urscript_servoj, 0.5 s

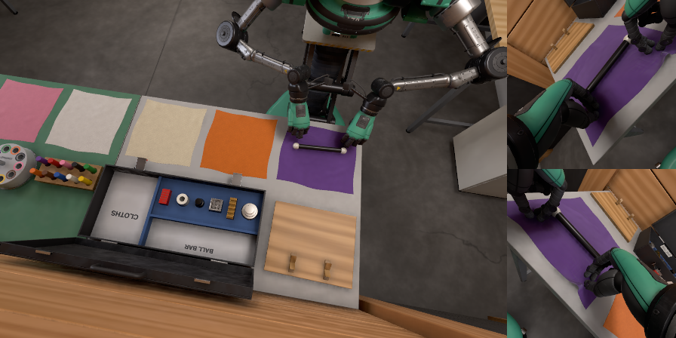R joints 27 44 -44 129 23 -77 40, 420 -100 815, -1 -1 -100, 95 30 -1, 2, tips 15 37 124, 24 54 125, 7 55 125, -10 40 66, -21 39 59. L joints 70 52 -88 127 30 -68 68, 426 80 815, -1 1 -100, -96 29 1, 2, tips 15 -37 124, 24 -54 126, 6 -55 125, -10 -40 66, -21 -39 60. Torso joints 234. Base. Camera 926 -201 1687, -34 -5 -94, -17 98 1
servoj([0.4657, 0.7625, -0.7632, 2.2531, 0.3954, -1.3499, 0.7041]) # right
rq_move(248) # right
set_thumb([0.015, 0.037, 0.124]) # right
set_index([0.024, 0.054, 0.125]) # right
set_middle([0.007, 0.055, 0.125]) # right
set_ring([-0.010, 0.040, 0.066]) # right
set_little([-0.021, 0.039, 0.059]) # right
servoj([1.2172, 0.9085, -1.5404, 2.2184, 0.5266, -1.1792, 1.1787]) # left
rq_move(249) # left
set_thumb([0.015, -0.037, 0.124]) # left
set_index([0.024, -0.054, 0.126]) # left
set_middle([0.006, -0.055, 0.125]) # left
set_ring([-0.010, -0.040, 0.066]) # left
set_little([-0.021, -0.039, 0.060]) # left
set_torso([0.234])
set_base([0.000, 0.000, 0.0000])

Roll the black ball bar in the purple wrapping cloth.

servoj([0.4698, 0.7564, -0.7666, 2.2347, 0.3964, -1.3424, 0.6975]) # right
rq_move(255) # right
set_thumb([0.015, 0.047, 0.124]) # right
set_index([0.024, 0.047, 0.125]) # right
set_middle([0.007, 0.047, 0.125]) # right
servoj([1.2169, 0.9022, -1.5422, 2.2054, 0.5318, -1.1771, 1.1727]) # left
rq_move(255) # left
set_thumb([0.015, -0.045, 0.125]) # left
set_index([0.024, -0.047, 0.125]) # left
set_middle([0.006, -0.047, 0.125]) # left
set_ring([-0.010, -0.040, 0.065]) # left
set_little([-0.021, -0.039, 0.059]) # left
set_base([0.000, 0.000, 0.0001])
